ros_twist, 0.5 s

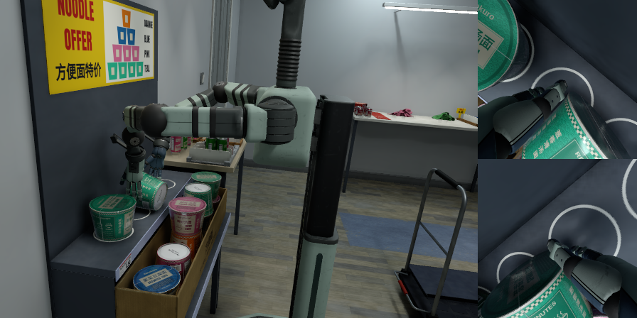R 542 -113 315, 0 97 -26, 6 -26 -96, 37, tips 58 74 72, 28 118 84, 5 127 88, -19 119 84. L 543 -28 320, 5 -83 -56, -2 -56 83, 35, tips 57 -74 72, 28 -118 84, 5 -124 91, -19 -120 84. Base. Camera 60 1093 773, 11 -95 -29, -99 -13 7

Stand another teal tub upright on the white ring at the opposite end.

right_twist: {linear: {x: 0.012, y: 0.022, z: 0.001}, angular: {x: 0.04, y: 0.17, z: 0.00}}
right_gripper: {position: 0.027}
right_thumb: {thumb_x: 0.000, thumb_y: 0.000, thumb_z: 0.000}
right_index: {index_x: -0.002, index_y: -0.019, index_z: 0.016}
right_middle: {middle_x: 0.000, middle_y: -0.028, middle_z: 0.023}
right_ring: {ring_x: 0.004, ring_y: -0.035, ring_z: 0.028}
left_twist: {linear: {x: 0.014, y: -0.040, z: -0.002}, angular: {x: 0.02, y: 0.16, z: 0.00}}
left_gripper: {position: 0.028}
left_thumb: {thumb_x: 0.000, thumb_y: 0.000, thumb_z: 0.000}
left_index: {index_x: -0.002, index_y: 0.013, index_z: 0.013}
left_middle: {middle_x: 0.000, middle_y: 0.014, middle_z: 0.014}
left_ring: {ring_x: 0.003, ring_y: 0.013, ring_z: 0.012}
cmd_vel: {linear: {x: 0.000, y: 0.000}, angular: {z: 0.000}}
